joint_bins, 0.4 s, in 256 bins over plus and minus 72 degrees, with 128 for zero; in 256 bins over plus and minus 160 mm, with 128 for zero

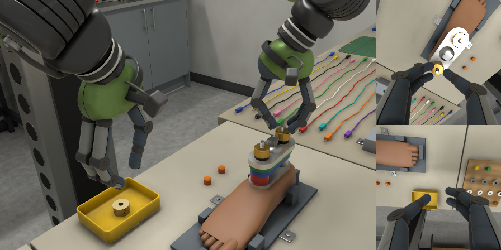R joints 14 14 87 40 -113 79, 528 -265 192, 0 0 -100, 15 -99 0, 28, tips 0 -23 146, 12 22 147, -12 23 146. L joints -15 40 41 26 -108 46, 611 37 164, 3 2 -100, -88 -48 -4, 17, tips 0 18 145, 12 -17 147, -12 -16 147. Torso joints 843. Base. Camera 865 -500 464, -60 65 -47, 75 66 -4

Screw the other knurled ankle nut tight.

128 128 128 128 128 128 56 128 128 128 128 128 128 128 128 128 131 116 149 145 146 175 35 128 128 128 128 128 128 128 128 128 128 128 128 128
